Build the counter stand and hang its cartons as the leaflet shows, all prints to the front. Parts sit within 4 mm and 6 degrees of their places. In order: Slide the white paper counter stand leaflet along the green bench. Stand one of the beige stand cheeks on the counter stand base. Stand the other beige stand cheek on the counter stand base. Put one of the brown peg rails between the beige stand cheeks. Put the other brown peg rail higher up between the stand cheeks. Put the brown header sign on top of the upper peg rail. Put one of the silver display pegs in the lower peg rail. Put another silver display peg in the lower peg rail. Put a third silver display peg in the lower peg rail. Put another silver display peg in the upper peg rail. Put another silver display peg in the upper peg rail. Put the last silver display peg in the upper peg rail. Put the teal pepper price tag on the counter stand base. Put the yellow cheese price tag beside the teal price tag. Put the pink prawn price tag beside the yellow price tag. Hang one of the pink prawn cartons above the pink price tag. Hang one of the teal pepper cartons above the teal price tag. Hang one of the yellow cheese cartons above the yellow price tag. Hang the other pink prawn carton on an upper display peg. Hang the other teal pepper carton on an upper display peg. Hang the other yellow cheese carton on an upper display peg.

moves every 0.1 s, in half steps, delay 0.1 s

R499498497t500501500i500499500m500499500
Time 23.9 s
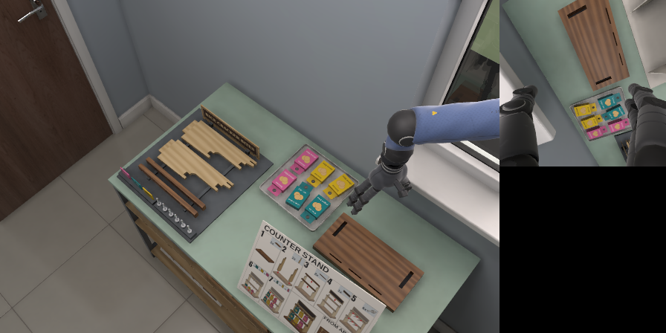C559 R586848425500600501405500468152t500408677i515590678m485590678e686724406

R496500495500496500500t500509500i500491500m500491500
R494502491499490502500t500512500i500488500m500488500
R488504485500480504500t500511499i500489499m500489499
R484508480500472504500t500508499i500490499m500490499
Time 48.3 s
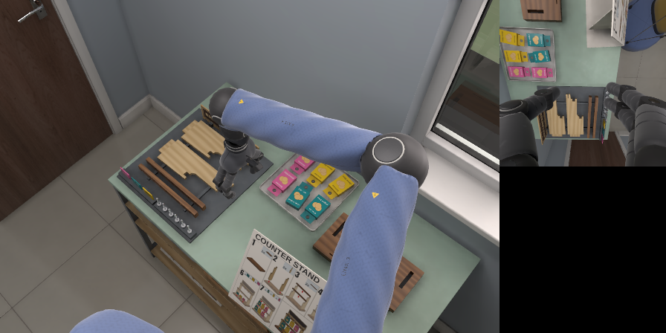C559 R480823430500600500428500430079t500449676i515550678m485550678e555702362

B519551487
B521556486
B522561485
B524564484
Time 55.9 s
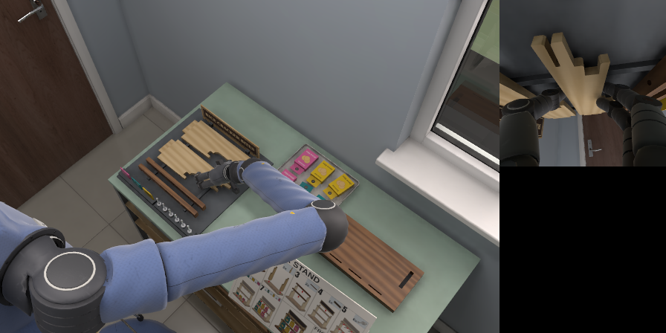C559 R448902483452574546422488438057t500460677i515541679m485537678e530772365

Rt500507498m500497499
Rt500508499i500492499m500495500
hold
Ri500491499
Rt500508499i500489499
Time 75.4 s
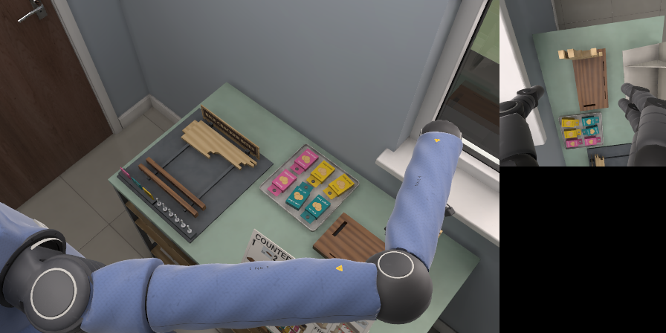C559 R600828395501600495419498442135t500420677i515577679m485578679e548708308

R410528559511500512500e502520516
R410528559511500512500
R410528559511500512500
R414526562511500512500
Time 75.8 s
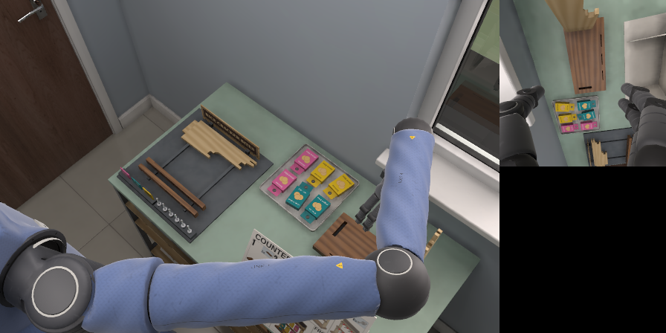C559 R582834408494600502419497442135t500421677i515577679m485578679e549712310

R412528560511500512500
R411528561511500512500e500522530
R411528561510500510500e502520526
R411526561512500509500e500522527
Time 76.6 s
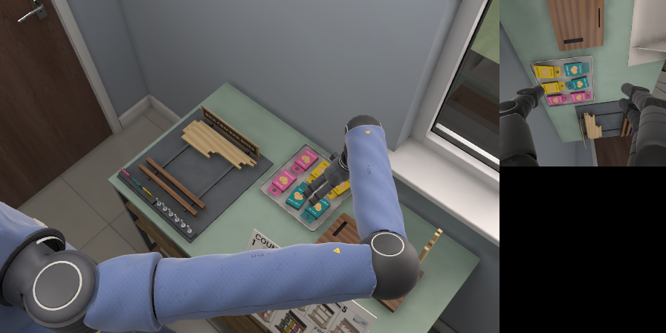C559 R547846435480597515420493441135t500421677i515577679m485578679e549720321

R412528563513500510500e499530536
R411528561512500509500
R411528561512500509500
R411528561511500512500
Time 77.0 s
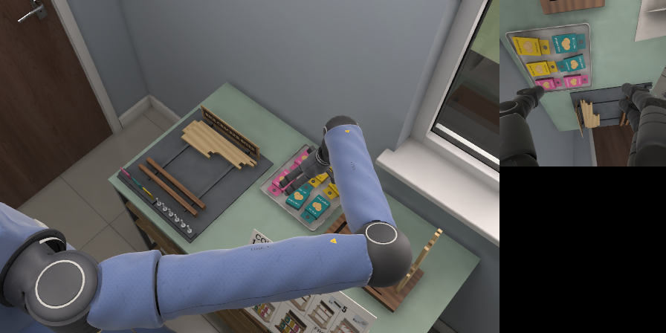C559 R529852448474594522420492440135t500421677i515577679m485578679e548726328

R412528560511500512500e491542539
R412528560513500510500e491540542
R412528560513500510500e489540538
R411528561512500509500e486544545
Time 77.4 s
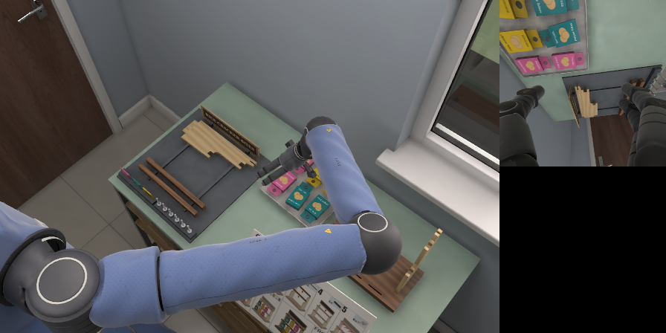C559 R511858462467590529421491439135t500421677i515577679m485578679e547733337

R411528561512500509500e485546546
R411528561510502510500e482552543
R411528561511502512500e481552544
R412528560513500510500e479550545
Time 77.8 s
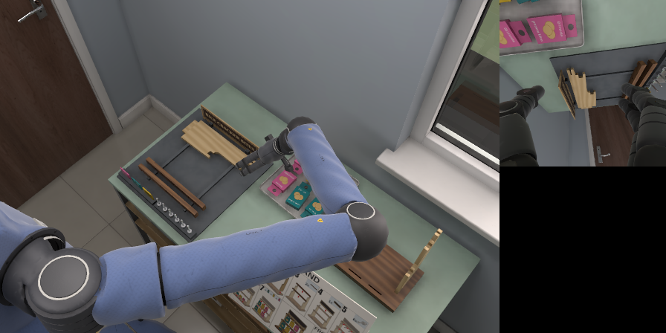C559 R493865475461585535421489439135t500421677i515577679m485578679e544742347

R414528562512500509500e476552545
R412528563512502509500e473554547
R412530560512502509500e470556547
R417536556512500509500e468558544
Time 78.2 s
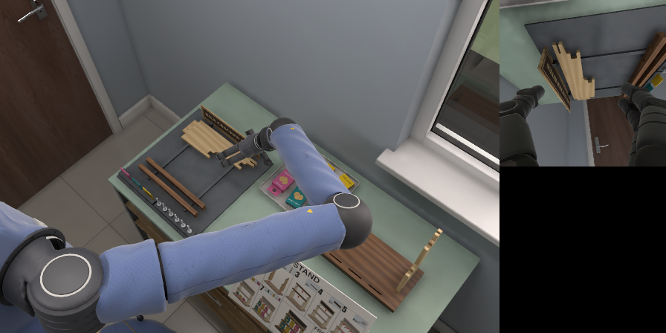C559 R475871488456580541422488438135t500421677i515577679m485578679e539751357

R428540551510500507500e467560542
R446550535508502507500e471554531
R468560521505502504500e474552522
R484562509e476550515
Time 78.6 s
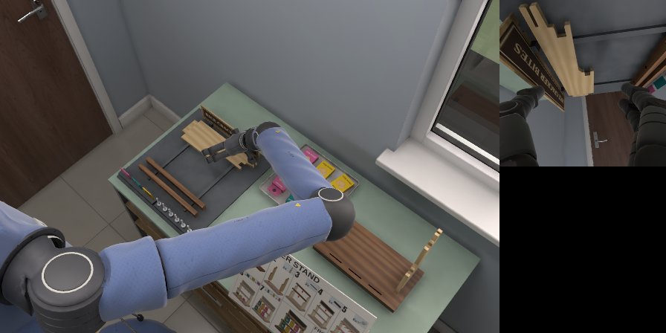C559 R463880498452575545423488438135t500421677i515577679m485578679e532762367

R492558503503500500500e480542510
R497550500e483534508
R498540497e486528505
R497522500e491518504
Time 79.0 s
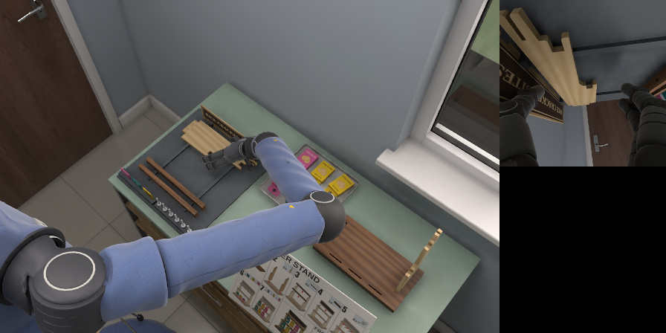C559 R462893499451575545423488437135t500421677i515577679m485578679e528770369

hold
hold
hold
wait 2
R500498500
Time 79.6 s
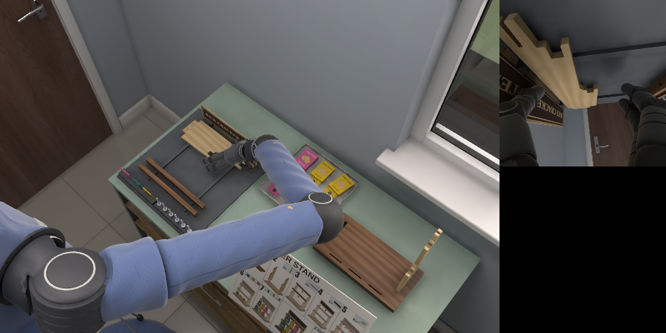C559 R462895499452574546423488438135t500421677i515577679m485578679e528772370

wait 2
R497498500
hold
R497500500
R498506501500502500500
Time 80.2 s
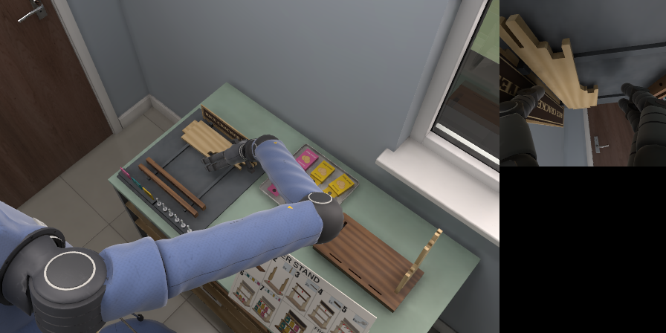C559 R462895499452575546423488438135t500421677i515577679m485578679e527772370

R498514501
R497518500
R495518496
R494514495
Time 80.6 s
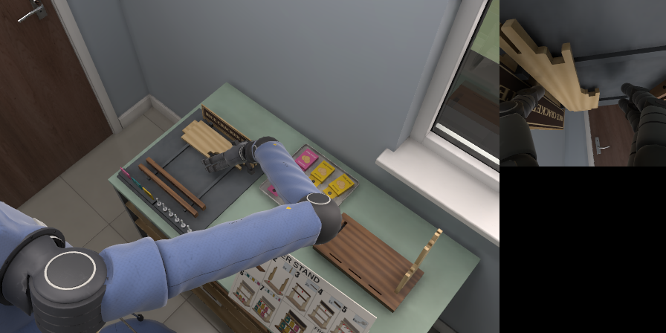C559 R462898499452574546422488438135t500421677i515577679m485578679e526774370

R492512493
hold
R496500498500502500500
hold
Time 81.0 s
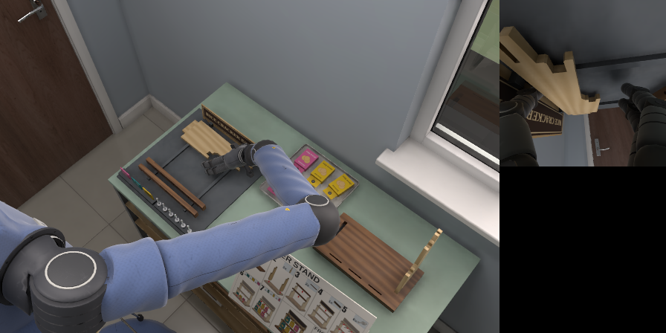C559 R461901498452575546422488438135t500420677i515577679m485578679e526776370

hold
Ri500493499m500493499
Ri500489499m500489499
Ri500489500m500489500
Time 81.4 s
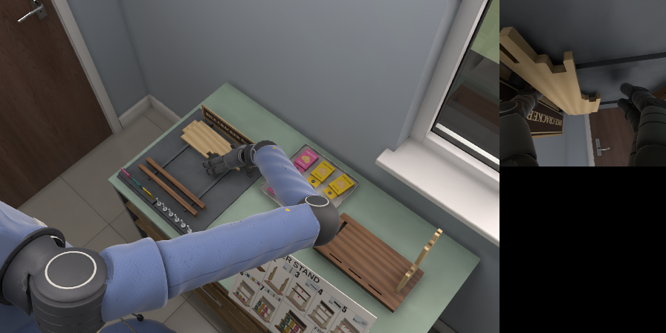C559 R461901498452574547422488439130t500420677i515573678m485574678e526776370

Ri500488500m500488500
Ri500487500m500487500
Ri500488500m500488500
Ri500488500m500488500
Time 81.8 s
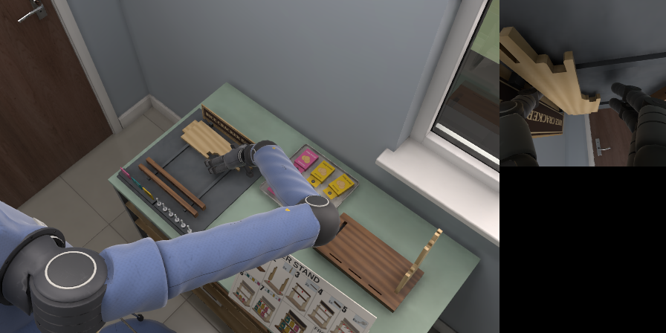C559 R461901498452574547422488439115t500420677i515557678m485558678e526776370

Rt500508500i500499500m500499500
Rt500517502i500496500m500496500
Rt500525502i500490500m500490500
Rt500527501i500484499m500484499
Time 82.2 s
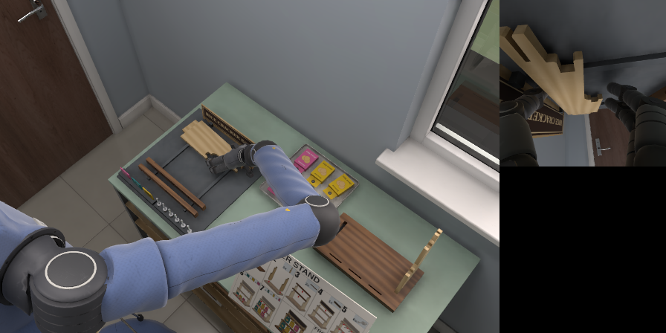C559 R461901498452574547422488439097t500432678i515550678m485551678e526776370

hold
Rt500524495i500479496m500479496
Rt500500498i500509501m500508501
Ri500512501
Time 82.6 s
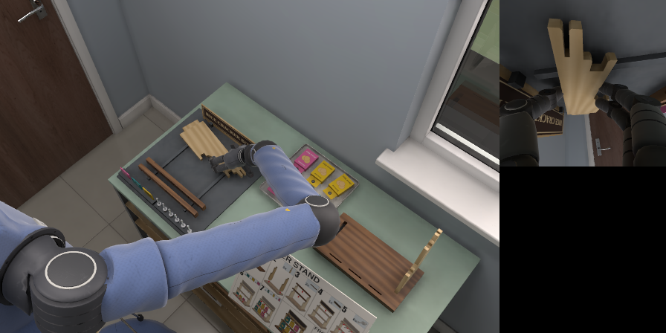C559 R461901498452574547422488439055t500456677i515537677m485531676e526776370

Ri500513501
Ri500505500
hold
Ri500499500
Ri500499500
hold
Ri500499500
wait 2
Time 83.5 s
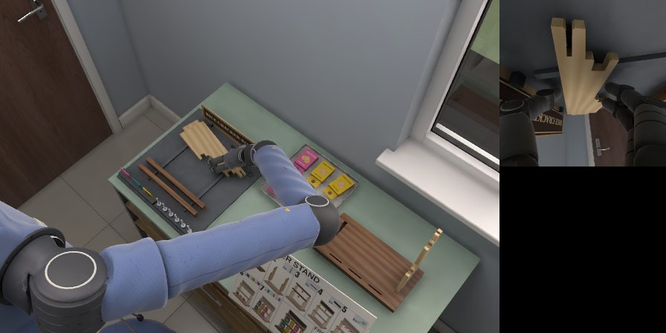C559 R461901498452574547422488439073t500451676i515548678m485546678e526776370

R499498498502506499500
R500500497502514499500
R499502496500520500500
R499502496500524500500
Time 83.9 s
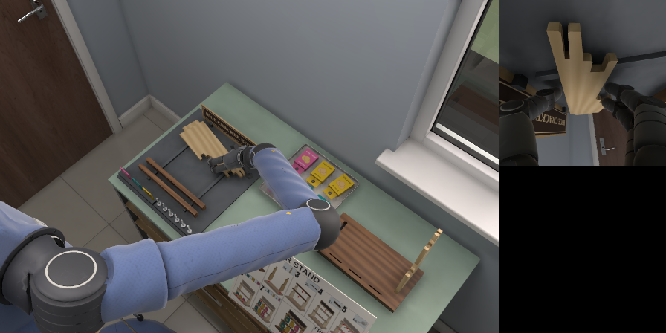C559 R462901498456574550418489444073t500451676i515547678m485546678e526777368

R499502496500522500500
R499500498500516500500
R500498500500510500500
hold
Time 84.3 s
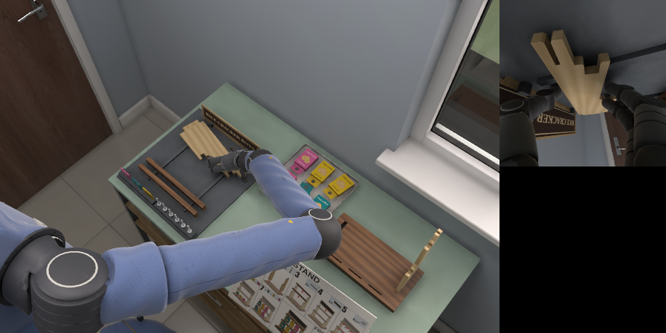C559 R462902498462574555411488456073t500451676i515547678m485546678e527780363

hold
hold
Rt500508500i500492500m500491500
Rt500512500i500488500m500488500
R497498500t500512500i500488500m500488500
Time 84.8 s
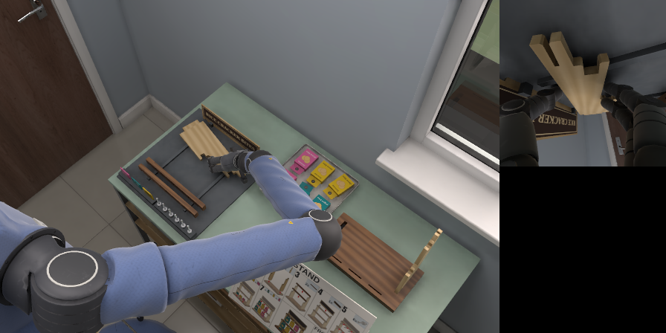C559 R462902498463574556411488457065t500455676i515543678m485542678e527781363

Rt500499500i500500499m500500499
Rt500501499i500498499m500501499
Rt500505499i500495499m500499499
Rt500507498i500494499m500496499
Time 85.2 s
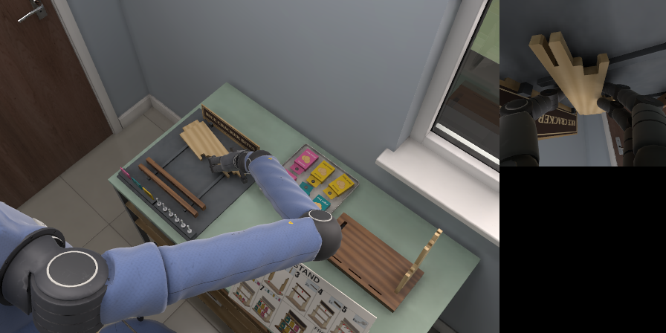C559 R462902498463574556411488457057t500459676i515541678m485537678e527781363

Rt500506499
Rt500508499i500492499m500496500
Rt500507499
Rt500507499i500491499
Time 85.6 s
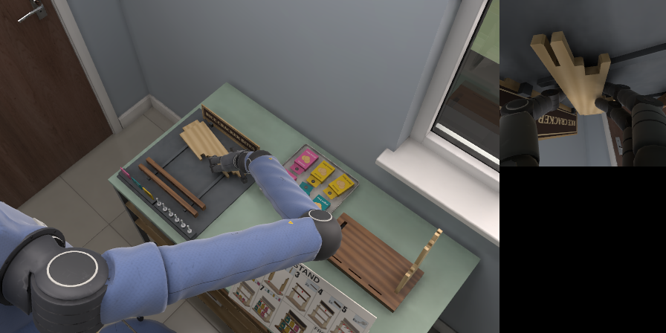C559 R462902498463574556411488457053t500461676i515541678m485533677e527781363

Rt500507499i500490499m500498500
hold
R497494500500500497500
R496490501
R494480502496500495500e502480516
R495466504492500493500
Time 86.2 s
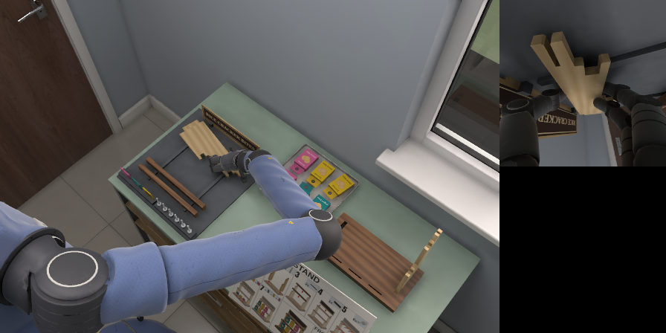C559 R462901498464575556411489457052t500461676i515541678m485530677e527780363

R492448509488500491500
R488434514486500491500
R481420521482500489500
R476412528479500485500
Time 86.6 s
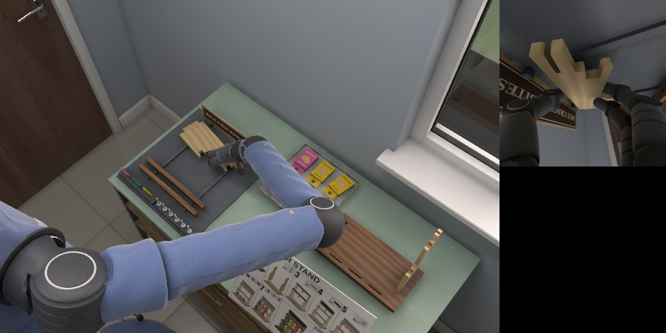C559 R461892500468580550410490458052t500461676i515541678m485530677e528772368

R470408537478500484500e471422596
R467408547475500483500
R460408554474500482500
R457414559474500482500
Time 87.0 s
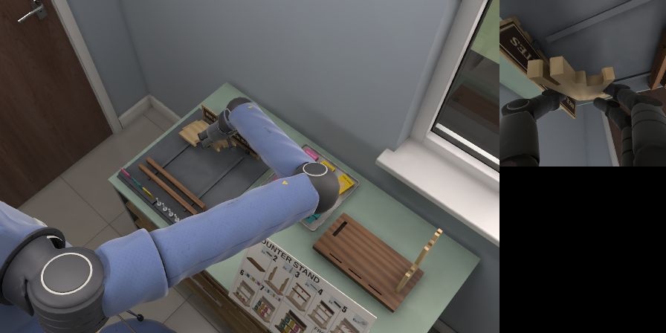C559 R456874507476589538409493459052t500461676i515541678m485530677e524757385

R452422566474500482500
R448430571474502482500
R445440573477502482500
R446450572478500484500
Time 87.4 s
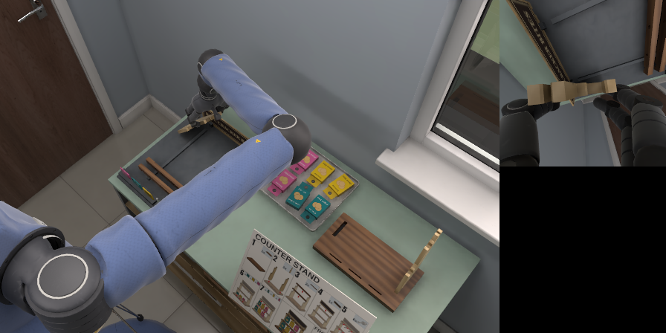C559 R447859520487597522408496460052t500461676i515541678m485530677e507743410

R450460567481500484500
R452468566482500486500
R453474565486500488500
R452476560490502490500e359482572
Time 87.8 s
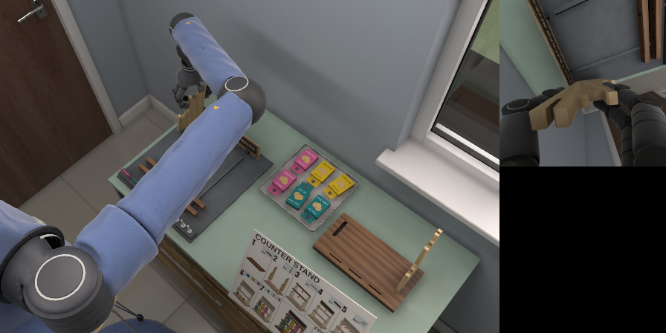C559 R438851534496600507408499460052t500461676i515541678m485530677e481736431

R458476554491502492500e358472563
R466470545495500494500e381476548
R473464535e415484530
R484468519500500497500e444492519
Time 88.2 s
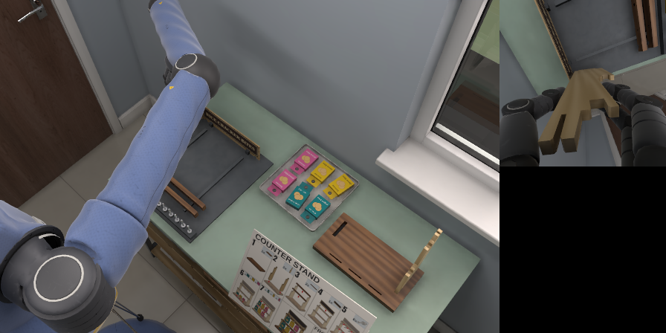C559 R430847546500600500408500461052t500462676i515541678m485530677e455730444

R490468510
R495476504
R497478500e483488508
hold
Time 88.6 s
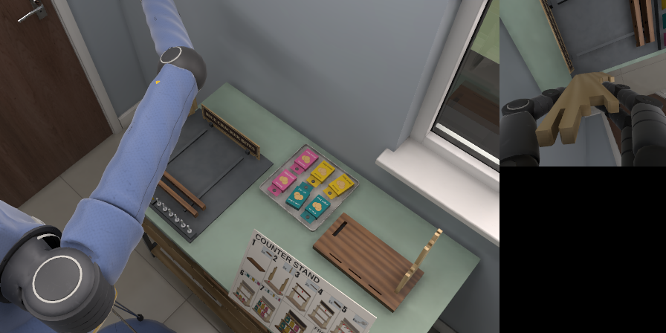C559 R428841549501600501408502461052t500462676i515541678m485530677e450727446

R498494497
R496496498
hold
hold
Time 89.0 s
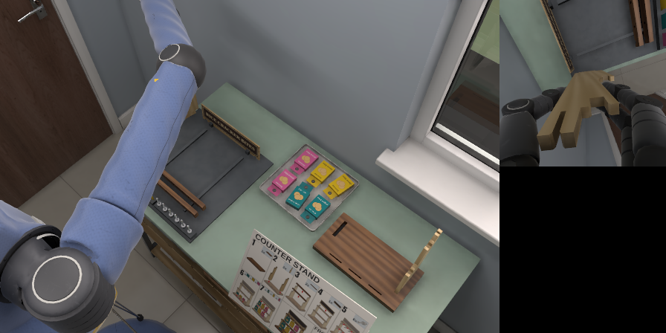C559 R428840549501600500408502461052t500462676i515541678m485530677e449725446

hold
hold
R498496494
hold
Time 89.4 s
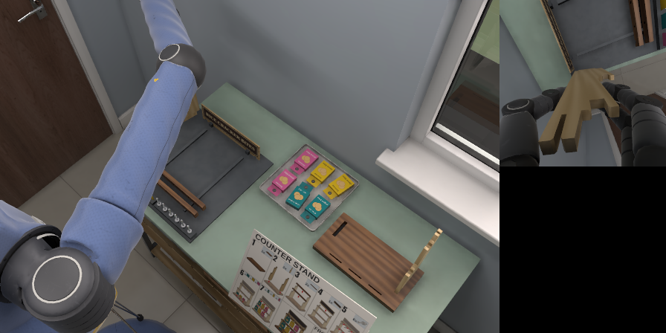C559 R428840549501600500408502461052t500462676i515541678m485530677e449725446

R499496496
hold
hold
R501496492t500509498i500487497m500498499
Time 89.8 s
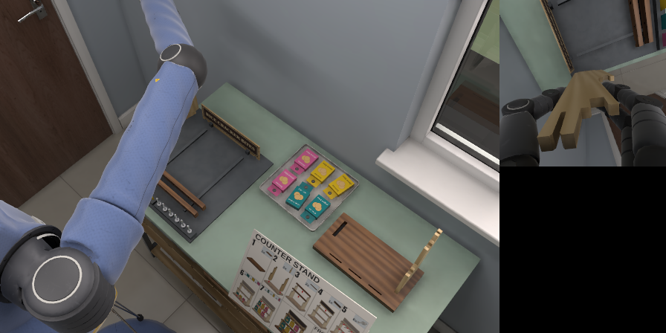C559 R428840549501600501408502461052t500462676i515541678m485530677e450725446

R505496486t500517496i500481496m500492498
R515494474t500524493i500475494m500487496
R525494459498498501500t500524493
R539494441t500524493i500471493m500492498e571472475
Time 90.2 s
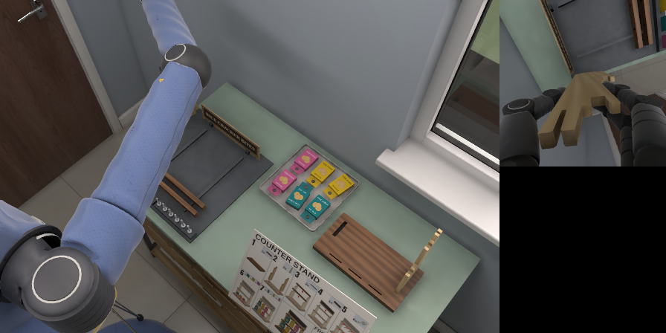C559 R429840546502600501408502461046t500464676i515542678m485523675e455724444

R548494427498496501500e584462465
R560492416i500469492e598472455
R565490412498496501500e602484447
R570494413e596488444
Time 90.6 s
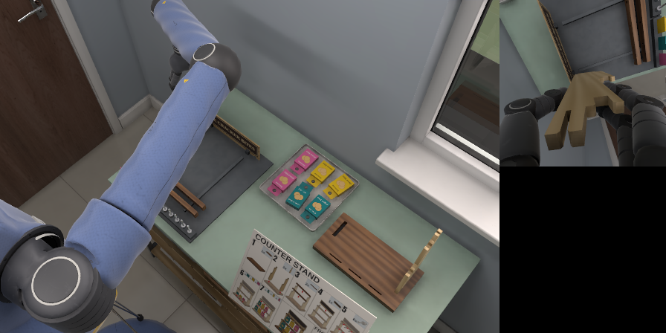C559 R439839533502600501409502459041t500466676i515543679m485516673e474717436

R573492416497496502500
R575490420497496502500
R576492421497496502500
R577492423498496501500
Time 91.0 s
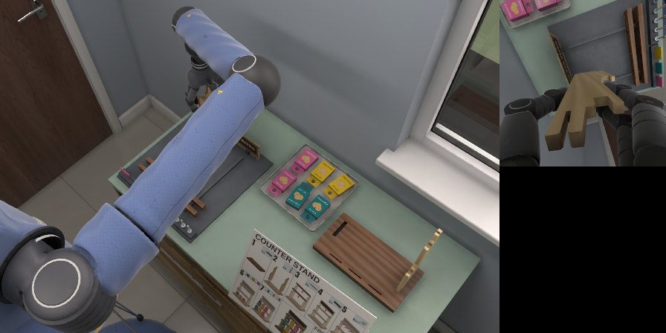C559 R454838515501600501410501456041t500466676i515543679m485515673e495713422

R578490424497496500500e568486437
R580490426497496500500e564484435
R581490428498496501500e561490435
R581492428498496501500e560492430
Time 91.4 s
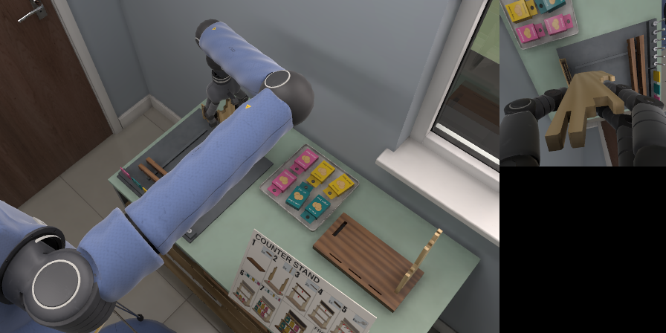C559 R471837499501600500412501453041t500466676i515543679m485515673e511710407

R582490429498496501500e558492427
R581492428e552492429
R581490428498496501500
R581490428
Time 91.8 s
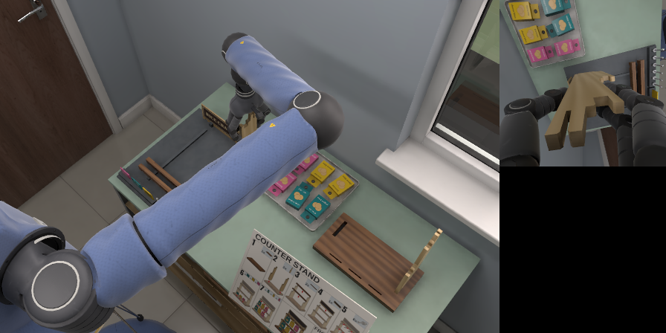C559 R489836483500600500413500451041t500466676i515543679m485515673e524707390

R581490428497496500500
R581490428497496500500
R581490428498496501500e537496425
R582490429e534492422
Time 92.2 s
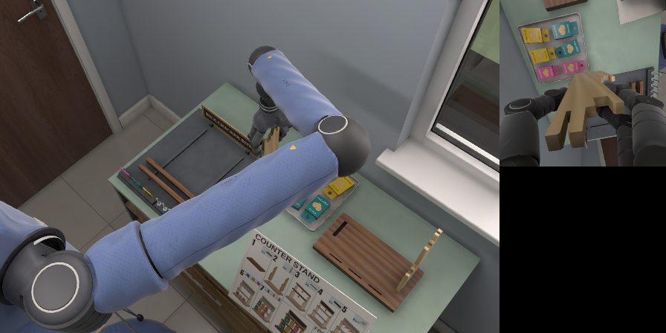C559 R506835468500600499414499448041t500466676i515543679m485515673e534706373

R580490430500496500500e535508419
R583490431
R584492432497496500500
R586490434497496500500
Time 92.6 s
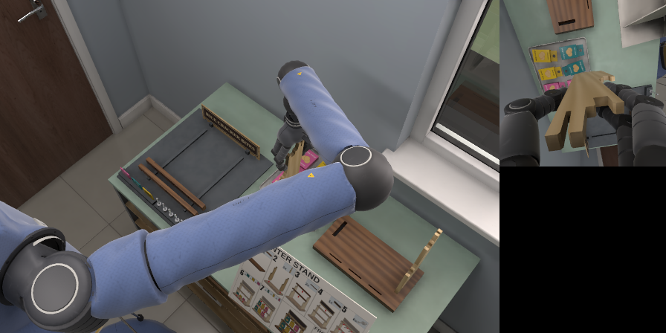C559 R524834453499600500416499446041t500466676i515543679m485515673e541706355

R586490439500496500500
R589490442500496500500e515498439
R590492446e510496453
R585498454499496498500
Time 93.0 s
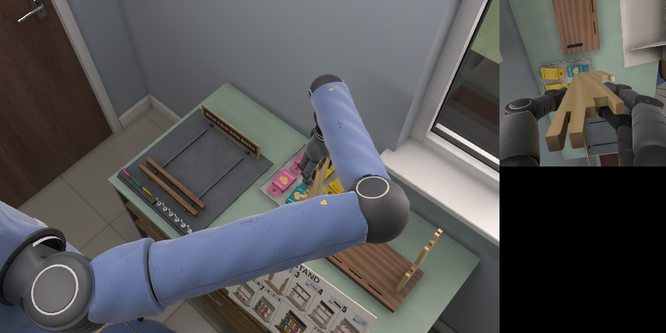C559 R543833439498600499417498444041t500466676i515543679m485515673e545706340

R577508460t500521494i500468491
R562518469500498500500
R546524478500498500500
R529528489
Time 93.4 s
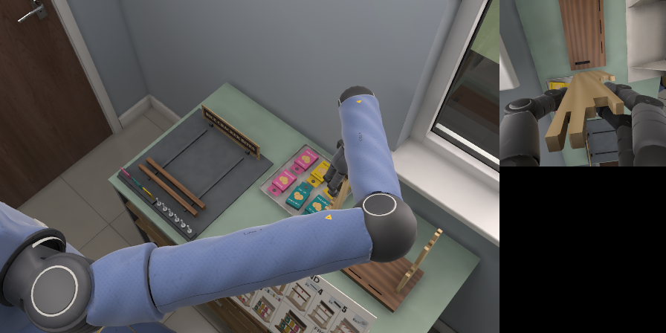C559 R560835431498600499419498442041t500466676i515543679m485515673e547707332

R515526494
R503518498
R498508497
R496500498
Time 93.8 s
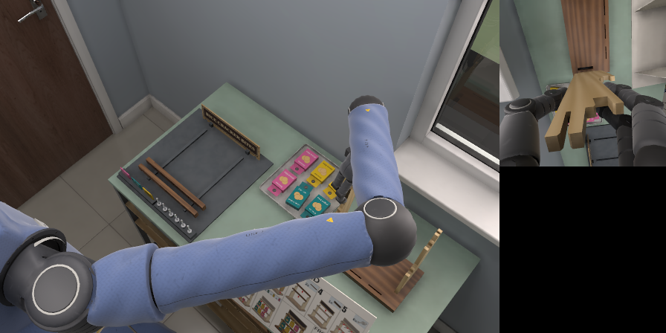C559 R565841429498600499419498441041t500466676i515543679m485515673e547710332

hold
hold
hold
hold
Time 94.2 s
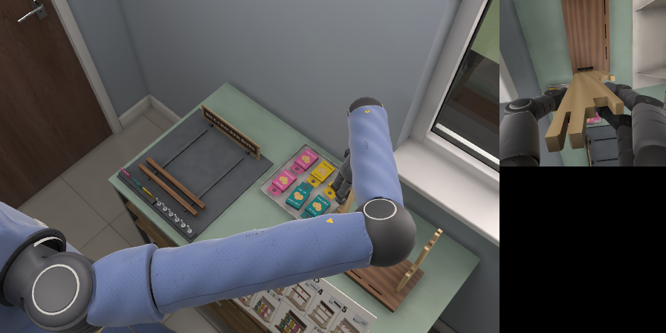C559 R565842429498600499419498441041t500466676i515543679m485515673e547711332

R496494501
R495494504
hold
hold
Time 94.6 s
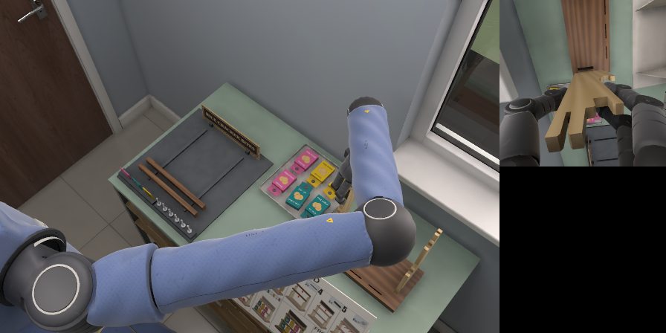C559 R565842429498600499419498441041t500466676i515543679m485515673e547711333

hold
R497496500499500498500
R497496500496500498500
R498496501494500495500e494496532
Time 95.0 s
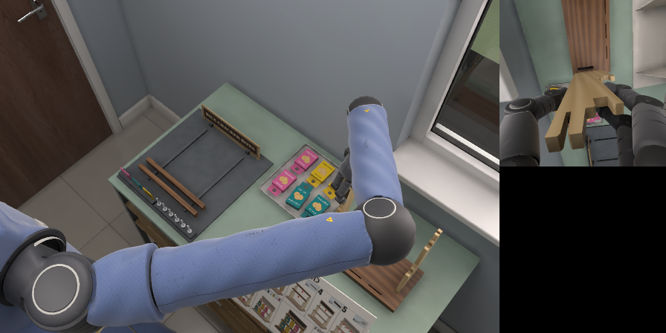C559 R565842429499600499419498441041t500466676i515543679m485515673e547711333

R498498501491500492500e491492542
R500498503491500492500
R497498502490500493500
R498498501
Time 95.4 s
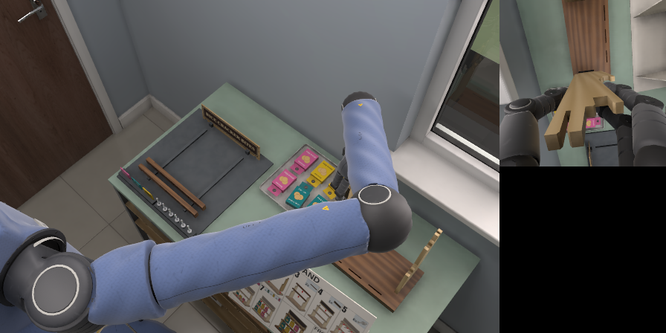C559 R565842430503600493419499441041t500466676i515543679m485515673e546709339

R497498500495500496500
hold
R497496500
hold
